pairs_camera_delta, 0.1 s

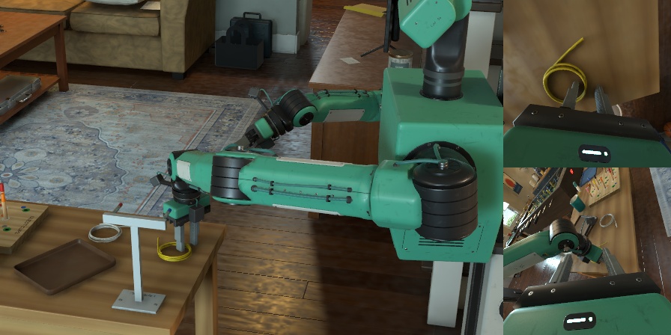R -62 -29 2006, -83 55 -8, -5 7 100, 60. L -156 182 2031, -3 90 43, 70 -29 66, 33. Camera 1781, 1 -91 -41

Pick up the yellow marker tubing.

R: position x=-1 y=+0 z=+0 | L: position x=+0 y=+3 z=+2 rotation rx=+0.2 ry=+0.0 rz=+0.0
